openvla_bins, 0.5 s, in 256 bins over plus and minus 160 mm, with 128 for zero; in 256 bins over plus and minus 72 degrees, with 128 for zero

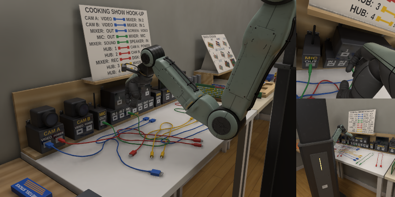R -78 35 1036, -17 96 21, -31 -25 92, 13, tips 22 33 128, 23 79 131, 8 52 89, -13 48 80. Base. Camera 426, -1 -96 -27

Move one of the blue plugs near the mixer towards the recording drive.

184 141 196 134 90 113 29 128 128 128 128 128 128 128 128 128 128 128 128 128 128 128
